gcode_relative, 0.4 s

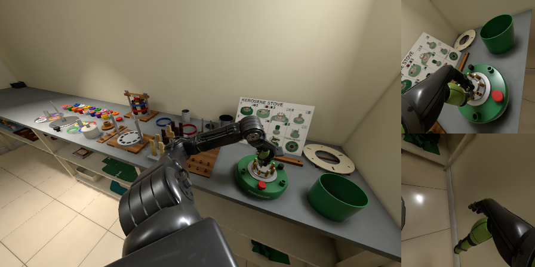R 224 -325 511, -10 -20 -97, 99 7 -12, 96, tips 15 -12 123, 21 106 124, 4 106 125, -13 107 122, -28 104 102. L 455 335 1010, 0 0 -100, -100 -1 0, 2, tips 16 -37 124, 24 -53 125, 6 -56 125, -10 -43 56, -22 -42 51. Base. Head 66 35. Camera 56 82 1437, 33 75 -57, 92 -40 0

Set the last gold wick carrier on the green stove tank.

T2 G91 G1 X-0.1 Y0.6 Z-10.9 A0.0 B0.0 C0.0 S0.0
